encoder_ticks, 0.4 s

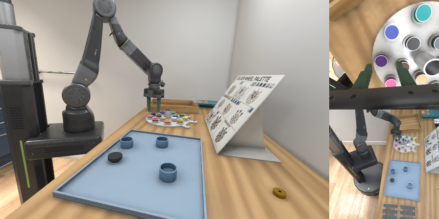R joints -7 26 105 0 49 -37, 450 -19 50, 0 0 -100, 70 -72 0, 52. Torso joints 355. Camera 227 -847 249, 32 92 -22, 95 -32 5
1971,2339,3239,2047,2611,1622,52,355

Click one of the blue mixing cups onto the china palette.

2118,2307,3224,2048,2657,1474,52,355
